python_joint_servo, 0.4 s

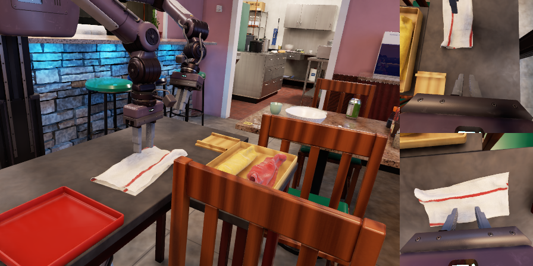R joints 92 -7 -126 73 -55 11 -8, 467 52 70, 0 0 -100, 3 -100 0, 40. L joints 89 80 -114 106 -53 15 -154, 404 311 122, 4 -43 -90, -100 -1 -3, 13. Torso joints 810. Base. Camera 964 -519 379, -46 82 -33, 85 51 8
right.servo_j([1.606, -0.114, -2.205, 1.283, -0.956, 0.198, -0.147])
right.gripper.move(0.040)
left.servo_j([1.556, 1.391, -1.984, 1.851, -0.934, 0.265, -2.688])
left.gripper.move(0.013)
torso.move(0.810)
base.move(0.000, 0.000, 0.000)

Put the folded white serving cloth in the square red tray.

right.servo_j([1.596, -0.113, -2.173, 1.276, -0.990, 0.185, -0.261])
left.servo_j([1.572, 1.393, -1.980, 1.847, -0.983, 0.283, -2.688])
torso.move(0.808)
